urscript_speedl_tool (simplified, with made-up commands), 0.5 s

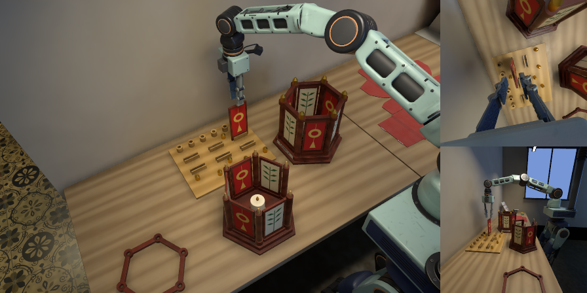R -17 766 903, 0 100 -1, 47 0 -88, 32. Base. Camera 984, -7 75 66, 100 10 0

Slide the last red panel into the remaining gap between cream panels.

speedl(in_tool([-0.002, 0.002, 0.027, 0.01, -0.01, 0.00]), a=5)
rq_move(196)
set_base([0.000, 0.000, 0.000])
